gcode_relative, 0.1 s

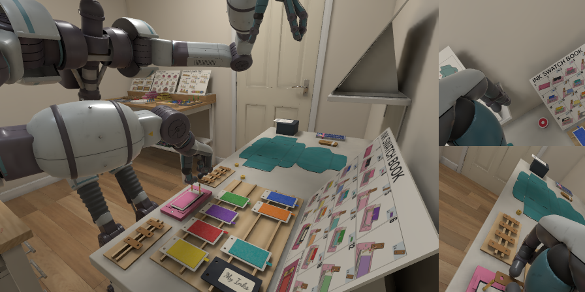R 516 16 61, 0 1 -100, 9 100 1, 3, tips 24 39 134, 27 69 136, 9 55 79. L 660 240 495, 0 0 -100, -100 0 0, 119, tips 22 14 152, 30 -130 154, 6 -130 154. Base. Camera 906 -455 412, -51 78 -36, 84 54 -2

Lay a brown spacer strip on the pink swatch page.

T1 G91 G1 X-1.8 Y-1.1 Z-0.9 A0.2 B-0.4 C-0.1 S0.0
